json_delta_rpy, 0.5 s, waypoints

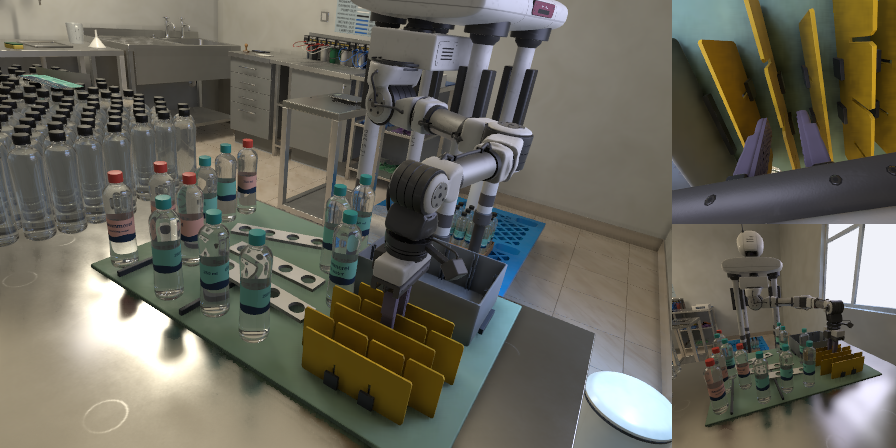R 679 394 83, 0 0 -100, 98 18 0, 28. Base. Camera 1187 700 513, -67 -60 -43, -70 71 11

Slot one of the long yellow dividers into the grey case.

{"arm": {"position": {"x": 0.0, "y": 0.0, "z": -5.0}, "rotation": {"roll": 0.1, "pitch": -0.1, "yaw": 0.0}, "grip": 0.00}}
